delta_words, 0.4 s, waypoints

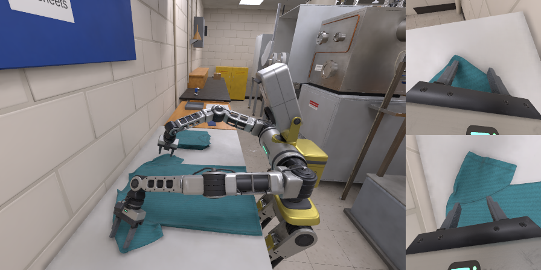R -204 559 972, -25 91 32, 97 25 4, 59. L -280 631 460, -30 81 -50, -86 0 52, 66. Base. Camera 1501, 2 41 91, 100 -4 0

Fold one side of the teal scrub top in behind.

R right 10 down 4 away 11 tipaway 3 ccw 15 tipright 9 L left 19 up 2 near 32 tipnear 3 tipleft 2 B500500500
